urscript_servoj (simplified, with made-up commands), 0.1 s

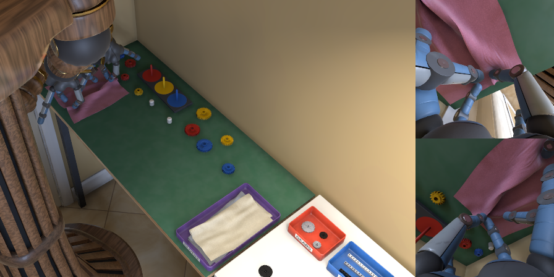R joints -65 41 58 49 -35 -77 -55, 595 205 817, -1 0 -100, 20 98 0, 0, tips 0 -6 179, 143 0 160, 0 8 179, -143 0 160. L joints 60 -23 -40 107 -14 -89 64, 421 255 799, 0 0 -100, -6 -100 0, 30, tips 0 27 177, 137 0 164, 0 -23 175, -139 0 163. Torso joints 575. Base. Camera -559 -953 2297, 56 34 -75, 55 -84 3
right: servoj([-1.1345, 0.7131, 1.0102, 0.8615, -0.6052, -1.3429, -0.9539])
right: rq_move(255)
right: set_thumb([0.000, -0.006, 0.179])
right: set_index([0.143, 0.000, 0.160])
right: set_middle([0.000, 0.008, 0.179])
right: set_ring([-0.143, 0.000, 0.160])
left: servoj([1.0487, -0.3935, -0.6939, 1.8668, -0.2516, -1.5514, 1.1215])
left: rq_move(216)
left: set_thumb([0.000, 0.027, 0.177])
left: set_index([0.137, 0.000, 0.164])
left: set_middle([0.000, -0.023, 0.175])
left: set_ring([-0.139, 0.000, 0.163])
set_torso([0.575])
set_base([0.000, 0.000, 0.0000])

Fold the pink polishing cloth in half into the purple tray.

right: servoj([-1.1447, 0.7076, 1.0098, 0.8788, -0.6029, -1.3462, -0.9537])
right: rq_move(212)
right: set_thumb([0.000, -0.028, 0.179])
right: set_index([0.145, 0.000, 0.158])
right: set_middle([0.000, 0.030, 0.181])
right: set_ring([-0.146, 0.000, 0.158])
left: servoj([1.0480, -0.3942, -0.6945, 1.8634, -0.2522, -1.5475, 1.1236])
left: rq_move(192)
left: set_thumb([0.000, 0.034, 0.179])
left: set_index([0.145, 0.000, 0.158])
left: set_middle([0.000, -0.034, 0.178])
left: set_ring([-0.145, 0.000, 0.158])
set_base([0.000, 0.000, 0.0002])
